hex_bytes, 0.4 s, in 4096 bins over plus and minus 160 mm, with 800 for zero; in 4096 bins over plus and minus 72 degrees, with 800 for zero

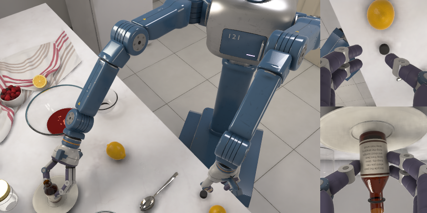R -351 928 439, -35 57 -75, 90 -2 -44, 33, tips 0 -25 145, 12 25 146, -12 27 147. L 176 888 427, -1 100 5, -94 0 -33, 33, tips 0 25 145, 12 -24 147, -12 -24 147. Camera 1887, 0 76 65, 100 0 0

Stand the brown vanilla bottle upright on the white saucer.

8157FC809800800800D9C80080080080080080080080080080A80C7F3800800800BE7800800800800800800800800800
